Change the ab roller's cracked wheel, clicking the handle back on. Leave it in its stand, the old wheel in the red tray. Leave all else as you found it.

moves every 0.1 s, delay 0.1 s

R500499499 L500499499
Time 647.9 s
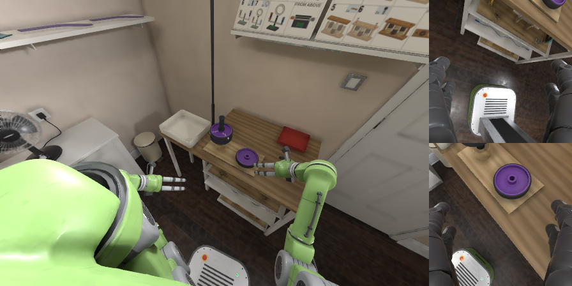C548 R567645347474574562594506532126t518426647i518574647m482574647r482426647e562644250 L449661330548580537588459475126t518574647i518426647m482426647r482574647e470624251

B502497504
L500500499 B508490515
B517480530
B526470545
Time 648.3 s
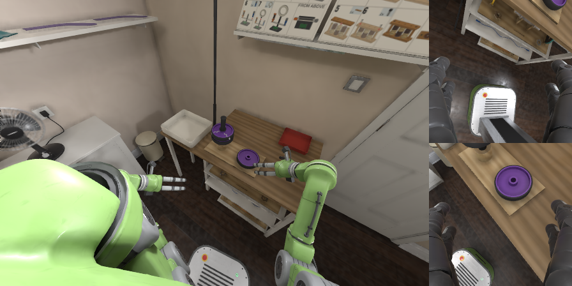C548 R568645347474574562594505532126t518426647i518574647m482574647r482426647e563645250 L450661330548579537587458475126t518574647i518426647m482426647r482574647e472624252

B533461558
B539455567
B543452573
B545451576
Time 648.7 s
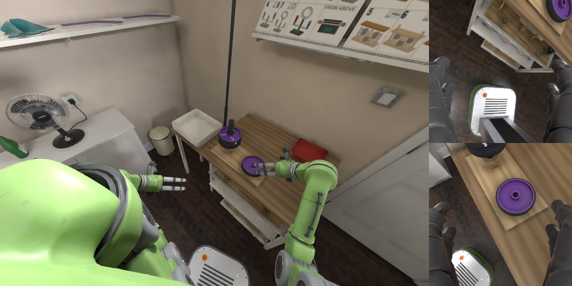C548 R568645347474574562594506532126t518426647i518574647m482574647r482426647e559645248 L449661330548580537588459475126t518574647i518426647m482426647r482574647e468624252

B544452575
B541455570
B535460561
B529466551
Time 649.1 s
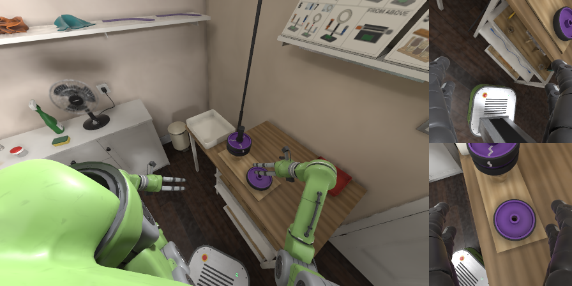C548 R567646347474574562594506532126t518426647i518574647m482574647r482426647e559644248 L448661330548580537588459475126t518574647i518426647m482426647r482574647e467624251

B521475538
B512485523
hold
hold
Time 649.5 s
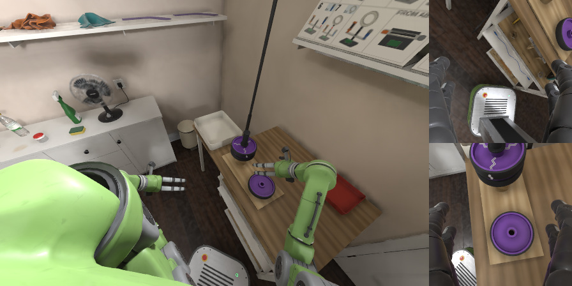C548 R566646347474574562594506532126t518426647i518574647m482574647r482426647e559644249 L448661329548580537588459475126t518574647i518426647m482426647r482574647e468624251

hold
hold
hold
hold
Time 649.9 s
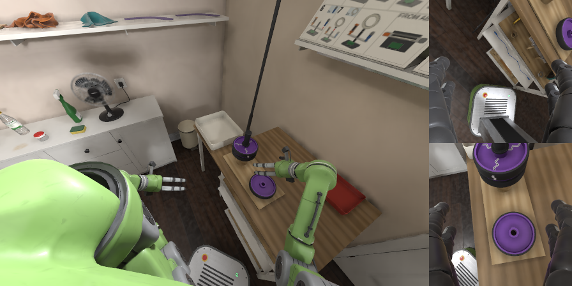C548 R568645347474574562594506532126t518426647i518574647m482574647r482426647e563645250 L449661330548579537587458475126t518574647i518426647m482426647r482574647e472624252

hold
hold
hold
R498499498
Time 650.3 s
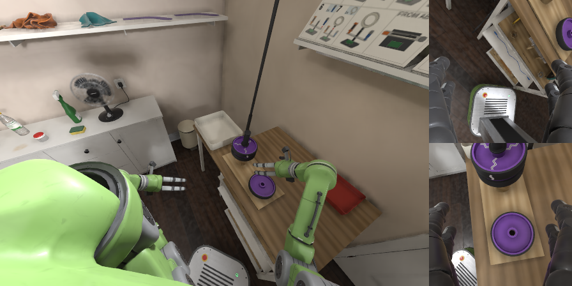C548 R567645347474574562594506532126t518426647i518574647m482574647r482426647e561644250 L449661330548580537588459475126t518574647i518426647m482426647r482574647e470624251

R499499499
Rt500497498i500504498m500504498r500496498
Rt500488493i500512494m500512494r500488494
Rt500479486i500522487m500522487r500478487
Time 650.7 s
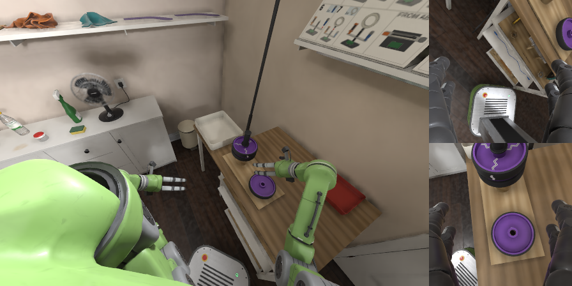C548 R567645347474574562594506532126t518425646i518575646m482575646r482425646e562644250 L449661330548580537588459475126t518574647i518426647m482426647r482574647e471624251

Rt500477483i500524484m500524484r500476484
Rt500484487i500519487m500519487r500481487
Ri500510492m500510492r500490492
hold
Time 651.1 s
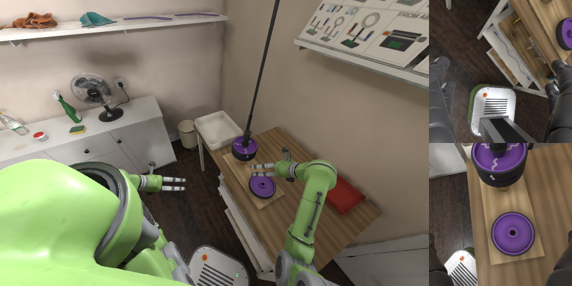C548 R567645347474574562594506532126t518400628i518600630m482600630r482400630e562644250 L449661330548580537588459475126t518574647i518426647m482426647r482574647e470624251

Rt500499499
Lt500498500i500502500m500502500r500498500
R500497502502494496500 L504496504503503499500t500493500i500507500m500507500r500493500
R501494506504487490500 L510492510507506498500t500488500i500512500m500512500r500488500
R501492509506481485500 L516488517511510496500t500489500i500511500m500511500r500489500
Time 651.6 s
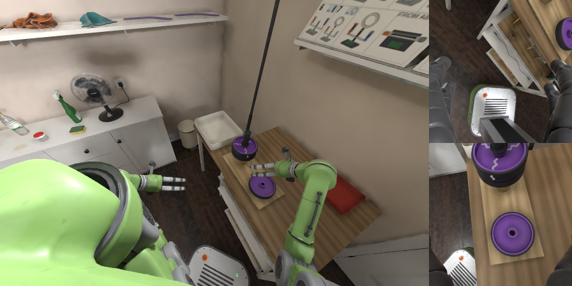C548 R567645348474574562593504535126t518399627i518601629m482601629r482399629e562644250 L449661331549579537587459473126t518571647i518429647m482429647r482571647e470624251

R501490510507478483500 L520487523513513495500t500491500i500511500m500511500r500489500
R501489511507476482500 L522487527514515494500t500494500i500511500m500511500r500489500
R501488511507476482500 L522487530515515493500t500495500i500511500m500511500r500489500
R501488511508475482500 L521487531515516493500t500495500i500511500m500511500r500489500
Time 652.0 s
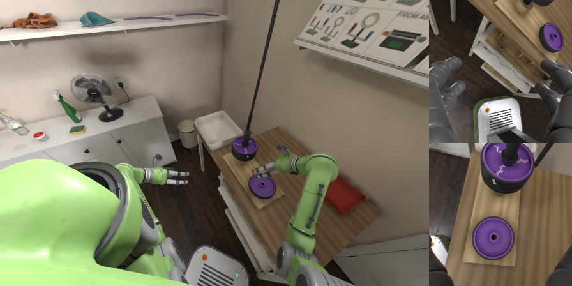C548 R568642352472574561577479561126t518399627i518601629m482601629r482399629e564642257 L458655340560569540578460452099t518558647i518443647m482443647r482557647e466626255

R501488511508475482500 L521488532515516493500t500494500i500511500m500511500r500489500
R501488510508476482500 L521488533514515493500t500493500i500511500m500511500r500489500
R500488510509476483500 L521487534513514493500t500492500i500512500m500512500r500488500
R501487510509476483500 L520486533512514493500t500491500i500512500m500512500r500488500
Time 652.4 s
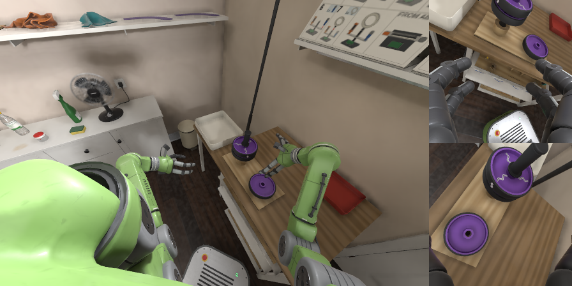C548 R568637357470575559542455579126t518399627i518601629m482601629r482399629e566638263 L467650354575555537561465428079t518551647i518456647m482456647r482544647e459628265

R502487510509476483500 L520485533511514492500t500491500i500505500m500505500r500495500
R501487509509476483500 L520484533510513493500t500491500i500505500m500505500r500495500
R501487509509475483500 L521483532510512493500t500490500i500504500m500504500r500496500
R500486509509475483500 L522481531509511493500t500498499i500505499m500505499r500495499
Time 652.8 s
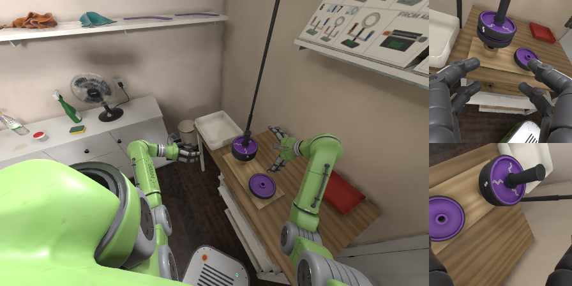C548 R568632361468575558501439579126t518399627i518601629m482601629r482399629e569634269 L476644368587541528541472413059t518541647i518465647m482465647r482535647e453627280

R501486509509476483500 L522480530508510493500t500488498i500521495m500521495r500479495
R501486508509476483500 L522478528508510493500t500496500i500501500m500501500r500499500
R501486507509476483500 L522477527507510493500t500491499i500508498m500508498r500492498
R500485507510475484500 L523476526507509494500t500501501i500490502m500490502r500510502
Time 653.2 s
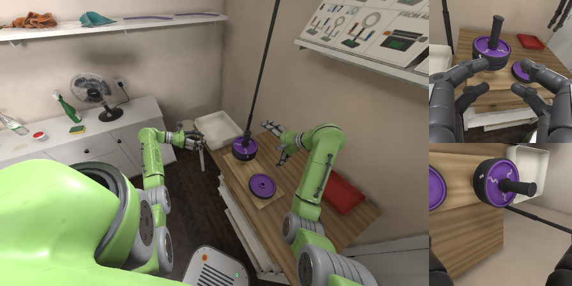C548 R568627365466576556459435563126t518399627i518601629m482601629r482399629e570629275 L485636380594529517523480405035t518530646i518479645m482479645r482521645e450623296

R500485507510475484500 L524475524506508494500
R501486507510475484500 L525474522505508494500
R501485507510475484500 L526473521505508494500
R500485507511476484500 L526473519505508494500
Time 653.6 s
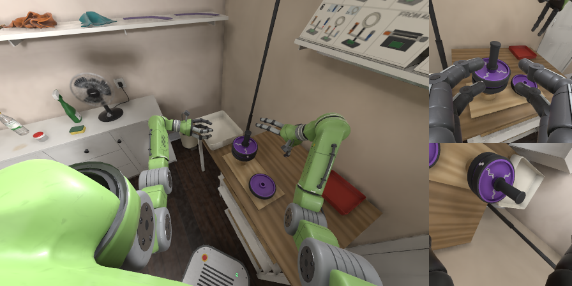C548 R568621369464576554426442533126t518399627i518601629m482601629r482399629e572624280 L495626391598520506509486401045t518531647i518470646m482470646r482530646e450616311

R500485506511476484500 L527472517505507494500
R500485505511475484500 L527470515504507494500
R500484505511475485500 L527470513504507494500
R499484505511475485500 L527469511504507495500
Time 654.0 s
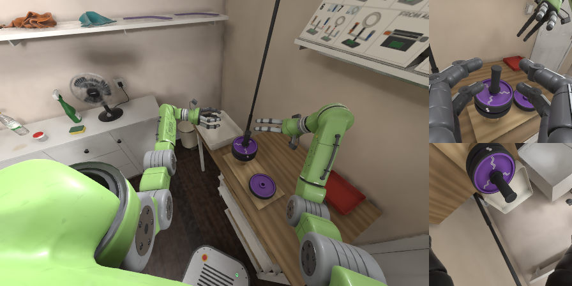C548 R568615372463576553409459495126t518399627i518601629m482601629r482399629e573619285 L506614398599511495496492400046t518531647i518469646m482469646r482531646e453606324

R500484504511475485500 L527470509503506495500
R500484504511476485500 L524472507502505495500
R500486504511477486500 L521476505502504496500
R499488503509481488500 L516481503502503497500
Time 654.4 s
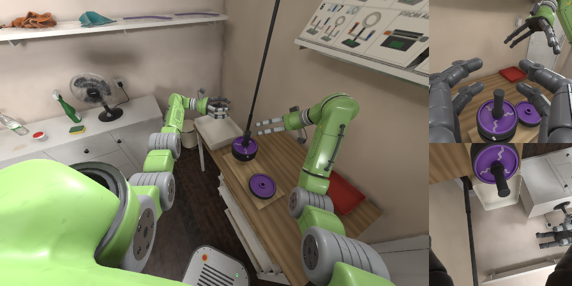C548 R568609375460576551411483457126t518399627i518601629m482601629r482399629e574613289 L517602403599503485486497401046t518531647i518469646m482469646r482531646e458595334

R499490501507485491500 L513485501501503497500
R499494499504491495500 L507491500
hold
R500498498
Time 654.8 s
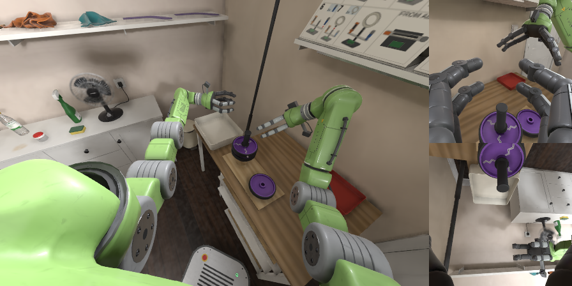C548 R567605376459577550422499437126t518399627i518601629m482601629r482399629e575610291 L522596405598500481481499402046t518531647i518469646m482469646r482531646e460588339

hold
hold
hold
L501498496
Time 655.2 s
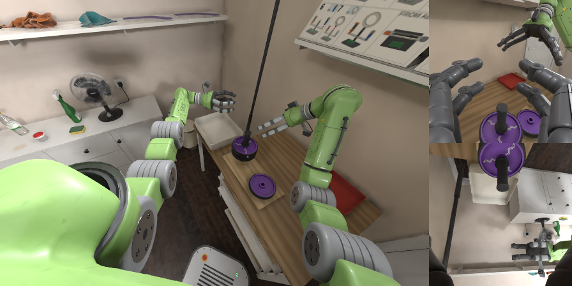C548 R567605376459577550422500437126t518399627i518601629m482601629r482399629e575610291 L522596405598500481481499402046t518531647i518469646m482469646r482531646e460588339

R501499496 L501498494
L501498494501500500500
R501498497
hold
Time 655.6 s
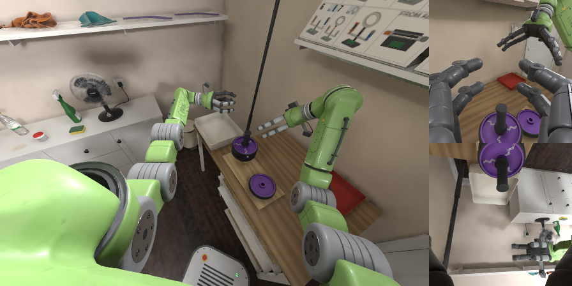C548 R567605376459577550422500437126t518399627i518601629m482601629r482399629e575610291 L522596404598500481481500402046t518531647i518469646m482469646r482531646e460589338

hold
hold
R500501498 L500501497
R500505497e500506501 L500505497e501506502
R500511497e501512501 L500510497e501512502
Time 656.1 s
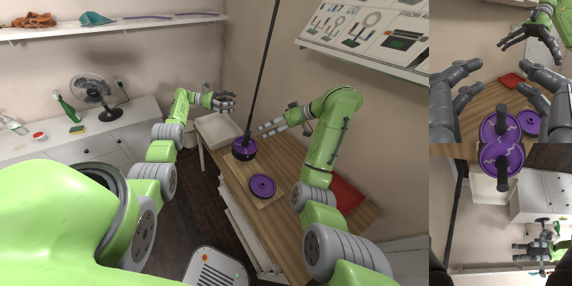C548 R567605376459577550422500437126t518399627i518601629m482601629r482399629e575610291 L522597404598500481481500402046t518531647i518469646m482469646r482531646e461589338

R501516498e501517502 L501516497e501517502
R501520499e501520502 L501519498e501519502
R501526498e500524500 L501525498e501523502
R500529498e499526498 L500528498e500522503
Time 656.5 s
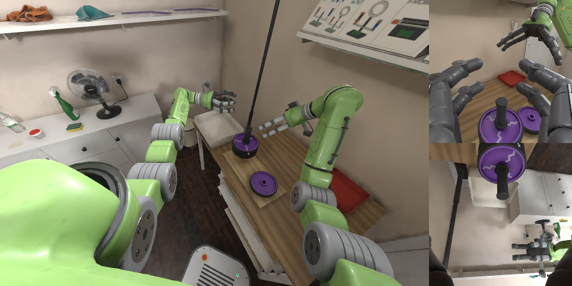C548 R567605376459577550422500437126t518399627i518601629m482601629r482399629e575609291 L522596404598500481481500402046t518531647i518469646m482469646r482531646e461588338

R500526498e499524499 L500526497e500521502
R500523498e500522500 L500523497e501520502
R500519498e500520501 L500520497e501519502
R500520498e500520501 L500520497e501519502
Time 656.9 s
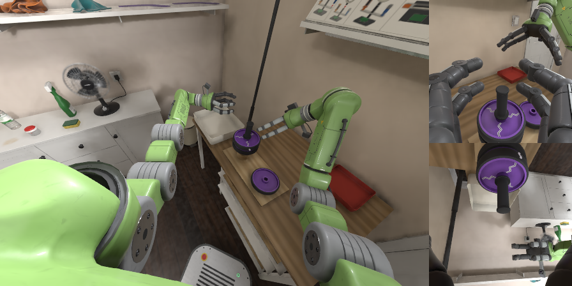C548 R567607376459577550422500437126t518399627i518601629m482601629r482399629e575610290 L522598404598500481481500402046t518531647i518469646m482469646r482531646e461589338

R501519498e500520501 L501519497e501519502
R501521498e500521501 L501520497e501520502
R501522498e500521501 L501521497e501520502
R500522498e500522500 L500522497e500521502
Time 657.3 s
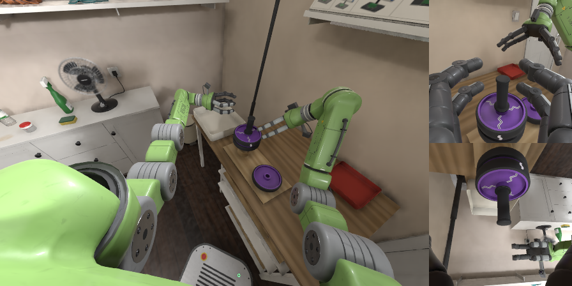C548 R567607376459577550422500437126t518399627i518601629m482601629r482399629e575610291 L522598404598500481481500402046t518531647i518469646m482469646r482531646e461589338

R500520498e500520501 L500520498e500520502
R500520498e500520501 L500519498e500519502
R500520498e500520501 L500519497e501519502
R500520498e500520501 L500520497e501519502
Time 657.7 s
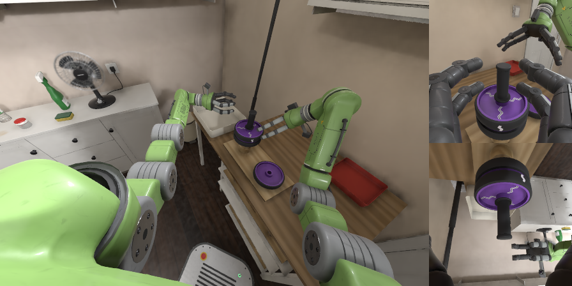C548 R567607376459577550422500437126t518399627i518601629m482601629r482399629e575610291 L522598404598500481481500402046t518531647i518469646m482469646r482531646e461589338

R500520498e500520501 L501520497e501519502
R501520498e500520501 L501520498e501519502
R501521498e500521501 L500520497e501520502
R501521498e500521501 L500521497e500520502
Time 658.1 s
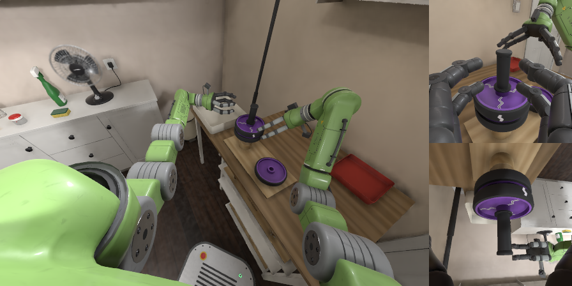C548 R567607376459577550422500437126t518399627i518601629m482601629r482399629e575610291 L522598404598500481481500402046t518531647i518469646m482469646r482531646e461589338

R500519499e500520501 L500519497e500520502
R500515499e501518503 L501516498e501519502
R500510498e501513503 L500510498e501514502
R500505498 L500504498e501507502
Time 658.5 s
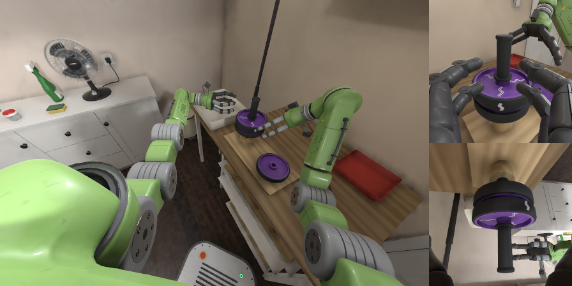C548 R567605376459577550422500437126t518399627i518601629m482601629r482399629e575609291 L522597404598500481481500402046t518531647i518469646m482469646r482531646e461589338

Le500500502
hold
hold
L501500497
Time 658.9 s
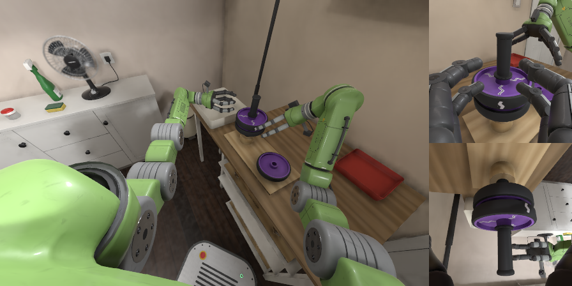C548 R567605376459577550422500437126t518399627i518601629m482601629r482399629e575610292 L522596404598500481481500402046t518531647i518469646m482469646r482531646e461589338

Rt500501501i500499501m500499501r500501501
R493504506499500498500i500498501m500498501r500502501 L510498494
R484510515496500496500t500508506i500487510m500487510r500513510 L524497490
R476514523495500495500t500503502i500497502m500497502r500503502 L535497487
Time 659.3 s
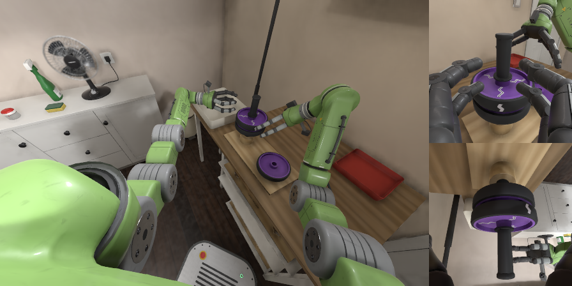C548 R565606378460578549422500437126t518400628i518600630m482600630r482400630e574609292 L525595403598500481481500402046t518531647i518469646m482469646r482531646e461590338

R475515526494500495500t500506504i500490507m500490507r500510507 L538496486
R477513523496500496500t500499500i500505496m500505496r500495496 L534496488
R482510518498500497500i500503497m500503497r500497497 L528497490
R486508515 L523498492
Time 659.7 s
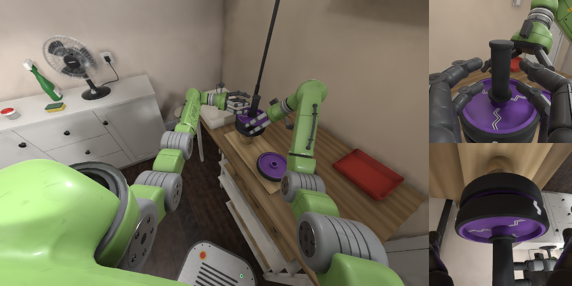C548 R556613388465584542423499436126t518404632i518594634m482594634r482406634e567603298 L540594399598500481481500402046t518531647i518469646m482469646r482531646e468595333

R488507514 L521499493
R492504509 L514499495500500500500
R497501503
L501499498
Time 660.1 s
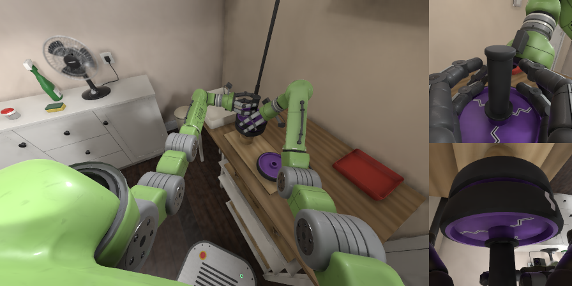C548 R551615393466584541423500436126t518403631i518597632m482597632r482403632e563600300 L547594397598500481481500402046t518531647i518469646m482469646r482531646e472596332

hold
hold
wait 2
L500500499
hold
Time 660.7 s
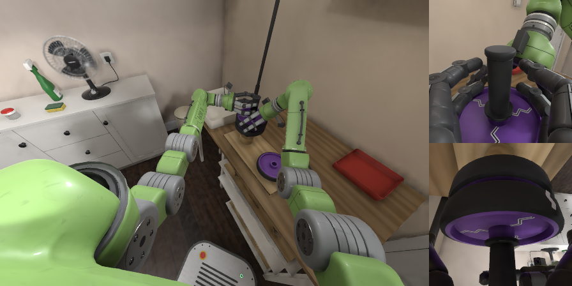C548 R551615393466584542423500437126t518403631i518597632m482597632r482403632e563600300 L547594397598500481481500402046t518531647i518469646m482469646r482531646e472596332

L500499499
hold
hold
R499499498t500506505i500495503m500495503r500505503 L500499498t500496500i500504500m500504500r500496500
R499498498t500512509i500490507m500490507r500510507 L500498498t500490500i500509500m500509500r500491500
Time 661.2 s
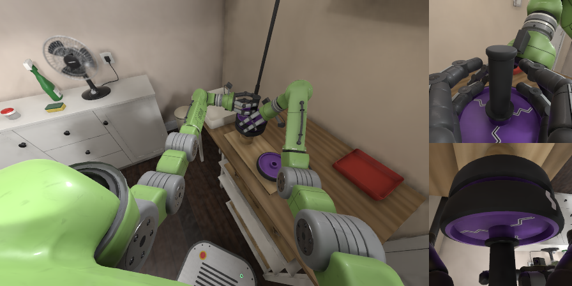C548 R551615393466584542423500437126t518403631i518597632m482597632r482403632e563600300 L547594397598500481481500402046t518531647i518469646m482469646r482531646e472596332

Rt500514510i500488508m500488508r500512508 Lt500488500i500512500m500512500r500488500
Rt500513509i500489507m500489507r500511507 Lt500488500i500512500m500512500r500488500
Rt500512507i500489507m500489507r500511507 Lt500497499i500504499m500503499r500497499
Rt500509505i500488507m500499500r500501500 Lt500485493i500521491m500521491r500480491
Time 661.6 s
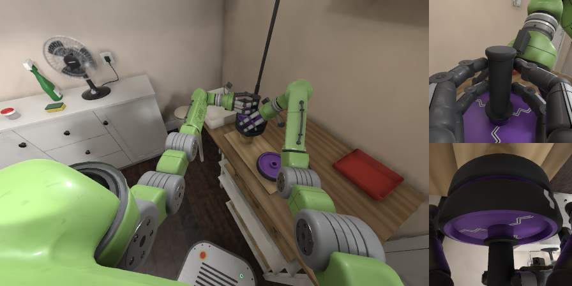C548 R551615393466584542423500437126t518417641i518586640m482586639r482414639e563600300 L547594397598500481481500402029t518522647i518477647m482477647r482522647e472596332

Rt500506502i500489505 L501499498t500473486i500538479m500538479r500464480
Rt500501500m500487506r500512505 Lt500467481i500544472m500544472r500457473
R501500498t500516504i500472507m500464512r500535511 L501499498i500543474m500543474
Rt500532506i500450506m500443511r500556511 Lt500469483r500459475
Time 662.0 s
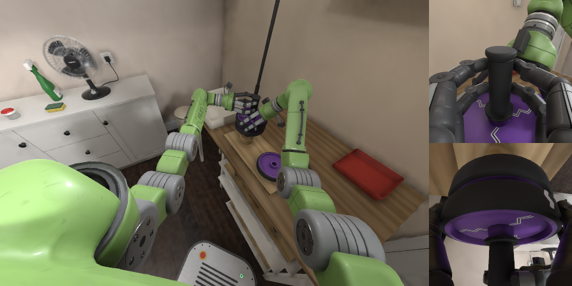C548 R551615393466584542423500437126t518422644i518578644m482586639r482414639e563600300 L547594397598500481481500402025t518520646i518479646m482479646r482520645e472596332

Rt500537506i500444504m500438508r500563509
Rm500438508 L500498498
L500492498
L500485498
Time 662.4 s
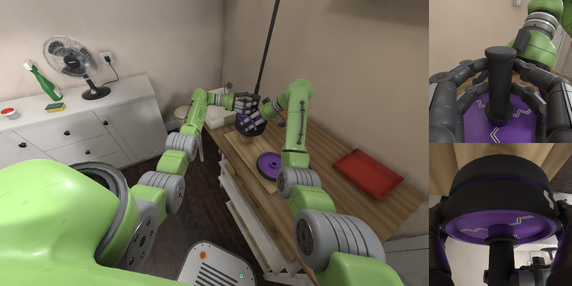C548 R551615393466584542423501436126t519425645i518575645m482584641r482417641e563600300 L547594397598500481481500402025t518520646i518479646m482479645r482520645e473596332

L500471498
L500460497
L500457498
L500455499
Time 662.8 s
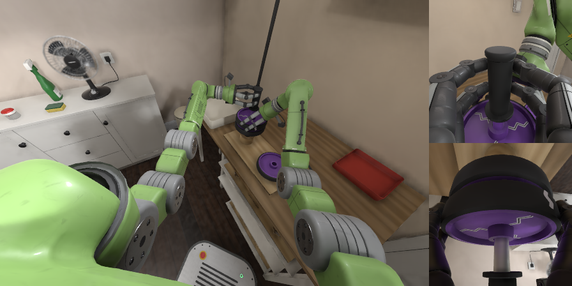C548 R551615393466584542423501437126t519425645i518575645m482584641r482417641e563600300 L547582397598500481481500402025t518520646i518479646m482479645r482520645e473593333

L500457499
L498465499
L484475501
L468487505
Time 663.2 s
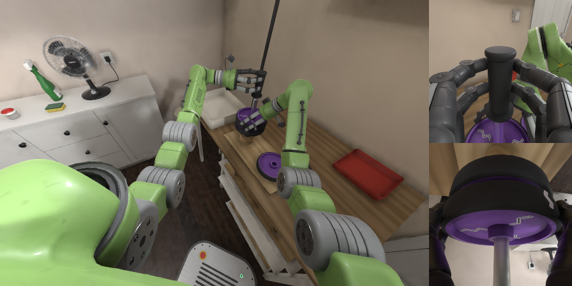C548 R551615393466584542423501437126t519425645i518575645m482584641r482417641e563600300 L546566398598500481481500402025t518520646i518479646m482479645r482520645e473585335

L455499508
L450505509
L450507508
L454507507
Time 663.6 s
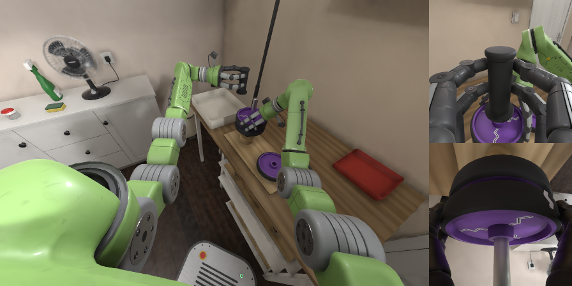C548 R551615393466584542423501437126t519425645i518575645m482584641r482417641e563600300 L527566401598500482482500402025t518520646i518479646m482479645r482520645e465582337

L463505506
L473504504
L486501501
hold
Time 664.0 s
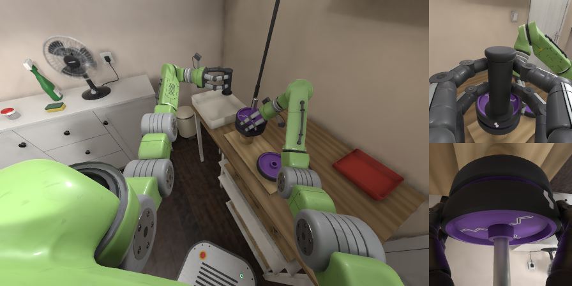C548 R552615393466584542423501437126t519425645i518575645m482584641r482417641e564600300 L513568404598500481481500402025t518520646i518479646m482479645r482520645e456579339

hold
hold
Ri500446504m500437508r500562508
R500499498
R500494498
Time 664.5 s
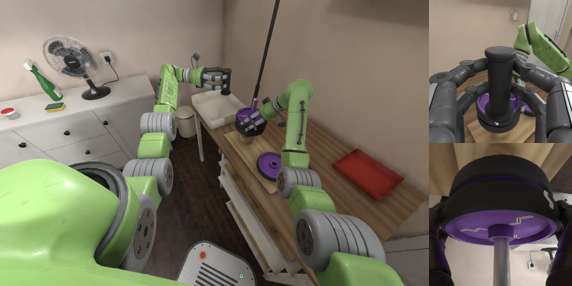C548 R551615393466584542423501437126t519425645i518575645m482584641r482417641e563600300 L512568404598500481481500402025t518520646i518479646m482479645r482520645e456579339

R500485498
R500471498
R500461498
R500454498
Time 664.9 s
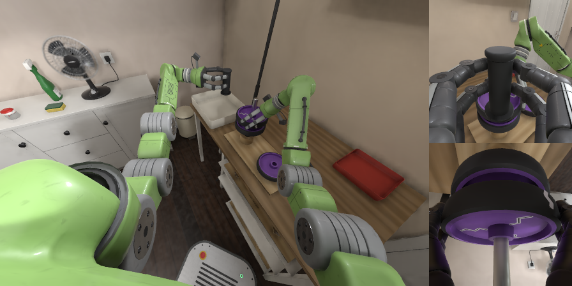C548 R551609393466584542423500437126t519425645i518575645m482584641r482417641e563597301 L512568404598500481481500402025t518520646i518479646m482479645r482520645e456579339

R501451498
R501450498
R501452498
R500457497
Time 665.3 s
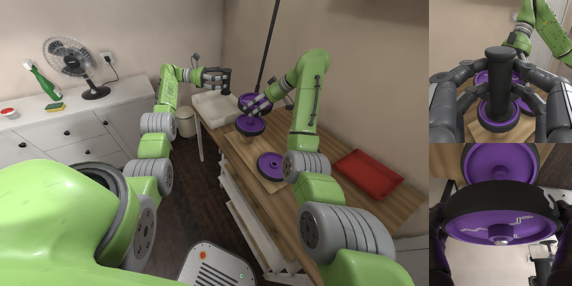C548 R551591393466584542423500437126t519425645i518575645m482584641r482417641e564584305 L512568404598500481481500402025t518520646i518479646m482479645r482520645e456579339

R503464496
R517476491500501500500
R533487484500503501500
R546499478500508501500
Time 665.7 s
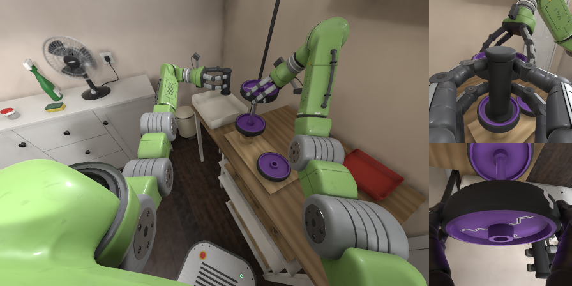C548 R554576392466584542422500437126t519425645i518575645m482584641r482417641e566573307 L512568404598500481481500402025t518520646i518479646m482479645r482520645e456579339

R550507475500512500500 L502499497
R551512474500514500500
R551513474500515500500i501447505m501436508r501563508
R550515475500515500500
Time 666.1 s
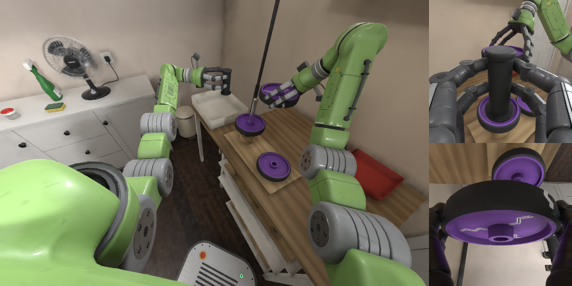C548 R573578384472584547414500449126t519425645i518575645m482584641r482417641e576581303 L512568404598500481481500402025t518520646i518479646m482479645r482520645e455579339

R549518475499514500500
R549522476499513500500
R548524477500512500500i501447505m501437508r501562508
R547526478500511500500
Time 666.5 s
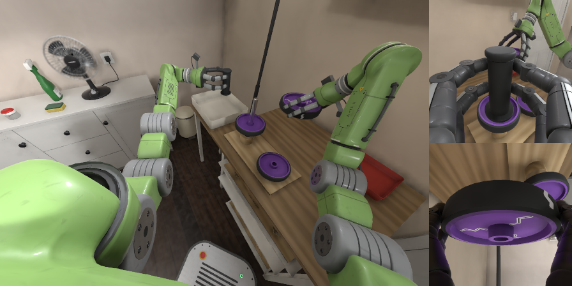C548 R594585375483584552405500468126t519425645i518575645m482584641r482417641e585591296 L512568404598500481481500402025t518520646i518479646m482479645r482520645e456579339

R546526478500511500500
R546526478500512500500
R546526478500512500500i501447505m501436508r501563508 Li500543473r500459476
R546526479500511500500
